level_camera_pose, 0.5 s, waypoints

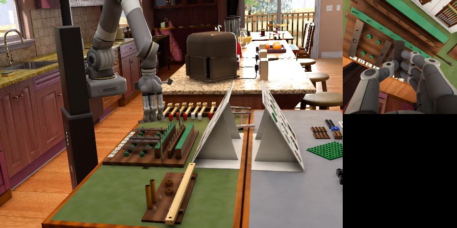R -111 460 1610, 0 100 0, 27 0 -96, 3, tips 0 -14 176, 30 12 178, 0 12 178, -30 12 178. Base. Camera 627, -2 27 96, 100 6 0
R472615653500600500527500404003t500500500i500500500m500500500r500500500 B500500500

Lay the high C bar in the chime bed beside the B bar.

R455626632500600500485499401000t500515493i500492496m500492497r500492496
